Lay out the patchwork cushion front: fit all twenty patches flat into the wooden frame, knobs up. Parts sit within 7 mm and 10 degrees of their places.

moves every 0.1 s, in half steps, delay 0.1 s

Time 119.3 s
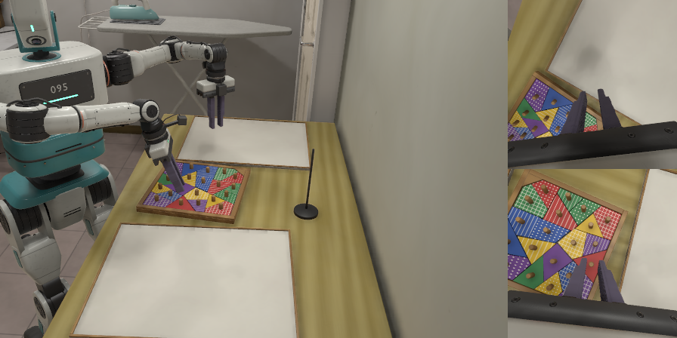C530 R452685537532595503510499401024e375610485 L472672622500600500580500560024e426620679

hold
R488482492500500502540 L500500500500500500540
R470464484501500504540 L500500500500500500540
R445448471499500506540 L500500500500500500540
R422442460498500511540 L500500500500500500540
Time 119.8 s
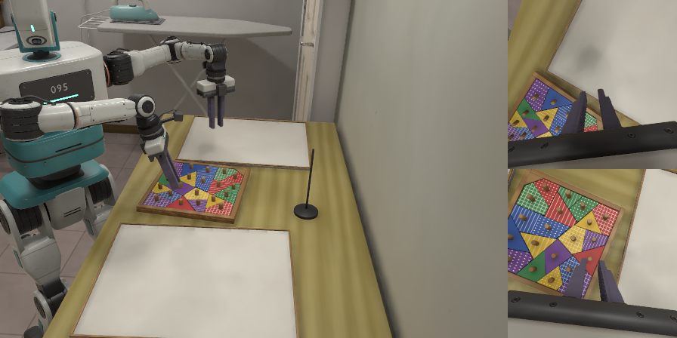C530 R447680535530595503510500401024e373607483 L472672622500600500580500560024e426620679

R401456448500500516540 L500500500500500500540
R384476439498500519540 L500500500500500500540
R377490435498500519540 L500500500500500500540
R375498435498500521540e421484439 L498500500500500500540
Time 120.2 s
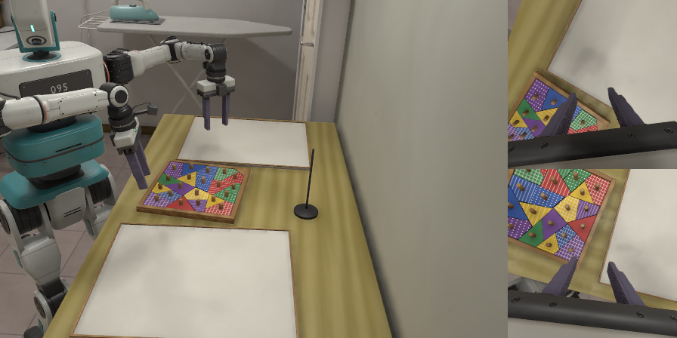C530 R425672523520598502510500401064e361600470 L472672622500600500580500560076e426620679

R373502436498500521540 L500500500500500500540
R378502437498500521540 L500498500500500500523
R390502444498500519540
R408502453500500516530
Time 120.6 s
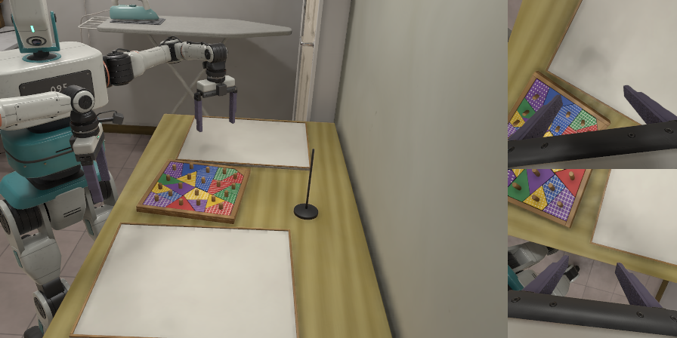C530 R399672509507600501510500401104e343598457 L472672622500600500580500560128e426620679

R435502467499500513500
R461502480
R481500490
hold
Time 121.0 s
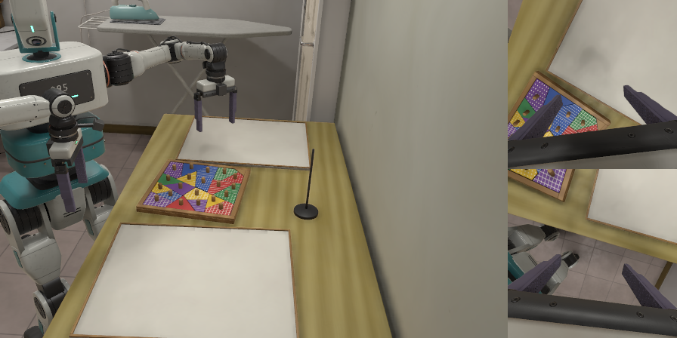C530 R386672503501600500510500401128e331599452 L472672622500600500580500560128e426620679

hold
hold
hold
hold
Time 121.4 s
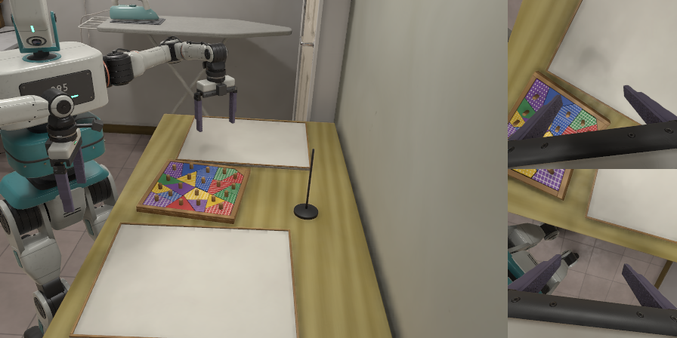C530 R386672503501600500510500401128e331599452 L472672622500600500580500560128e426620679

hold
hold
hold
hold
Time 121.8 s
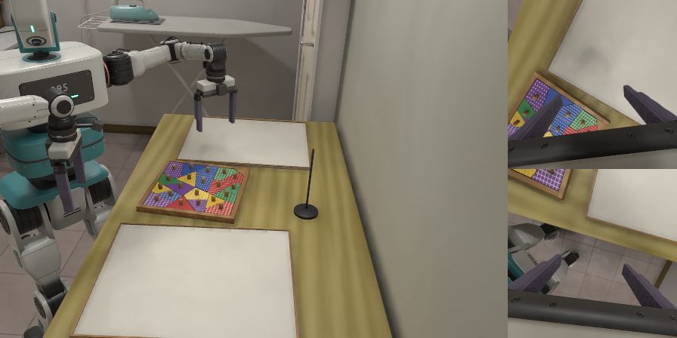C530 R386672503501600500510500401128e331599452 L472672622500600500580500560128e426620679

hold
hold
hold
hold
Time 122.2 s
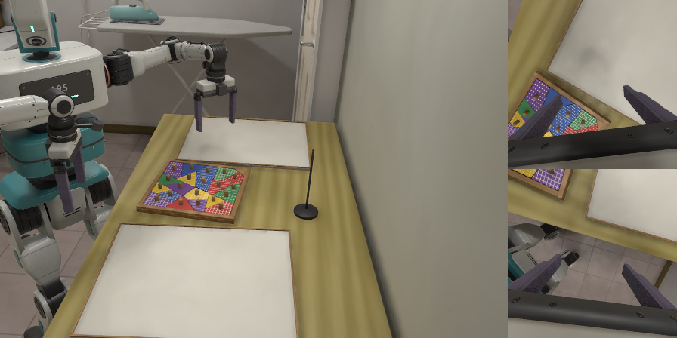C530 R386672503501600500510500401128e331599452 L472672622500600500580500560128e426620679

done
